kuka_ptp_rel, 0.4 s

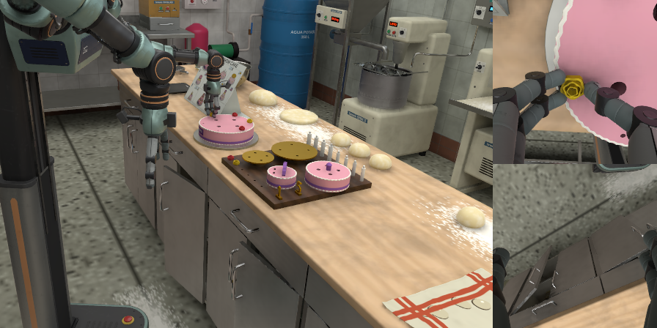R joints -28 119 130 -88 51 137, 359 -360 267, 0 0 -100, 0 100 0, 126, tips 0 -75 146, 12 74 147, -12 74 147. L joints 13 47 64 45 -84 99, 435 600 83, -1 2 -100, 47 -88 -2, 16, tips 0 17 145, 12 -17 147, -12 -15 147. Torso joints 928. Base. Camera 534 -1328 727, 3 91 -41, 100 -1 6

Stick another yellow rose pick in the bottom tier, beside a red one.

R: PTP_REL {A1 0.04, A2 -0.20, A3 0.00, A4 -0.11, A5 0.14, A6 -0.02}
L: PTP_REL {A1 -0.19, A2 0.58, A3 0.86, A4 0.53, A5 -0.60, A6 0.43}
L: GRIP(25.7)
L: SET_thumb({thumb_x 0.0, thumb_y 4.2, thumb_z 0.0})
L: SET_index({index_x 0.0, index_y -4.3, index_z 0.2})
L: SET_middle({middle_x 0.0, middle_y -4.2, middle_z 0.2})
